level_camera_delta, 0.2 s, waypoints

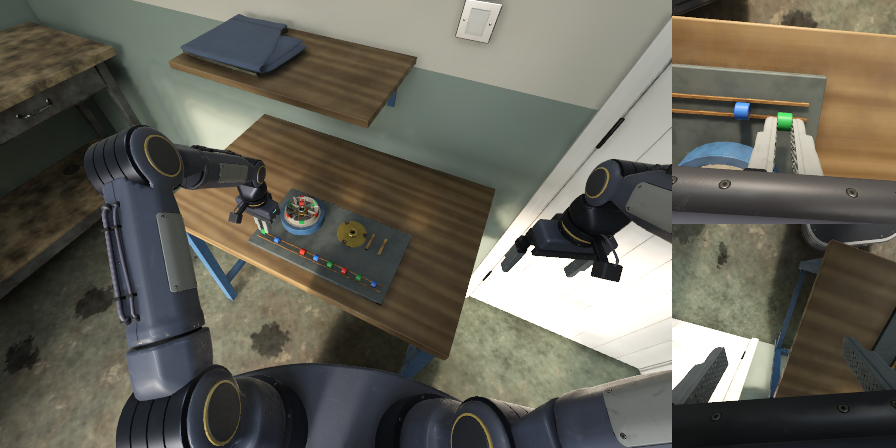R 393 522 284, 0 100 0, -100 0 10, 110. L -213 730 534, 0 100 0, -88 0 47, 13. Base. Camera 783, 0 80 60, 100 0 0

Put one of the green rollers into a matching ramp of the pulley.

R500500500500500500500 L550450533500523500496 B500500500
